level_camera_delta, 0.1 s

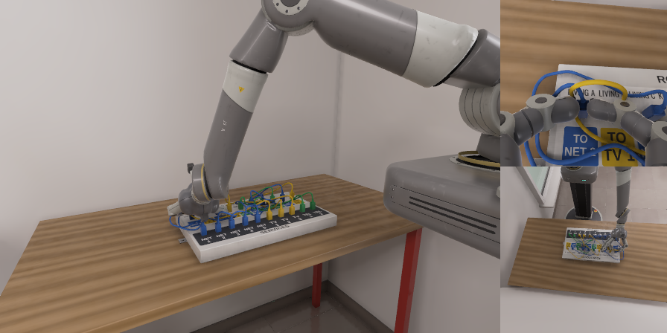R -189 335 827, -35 56 75, 90 -3 44, 7, tips 0 -17 159, 30 107 171, 0 13 161, -30 106 170. Base. Camera 404, 0 23 97, 100 1 0

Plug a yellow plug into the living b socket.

R498507504501500500493t500519487i500494503m500470479r500492505 B500500500
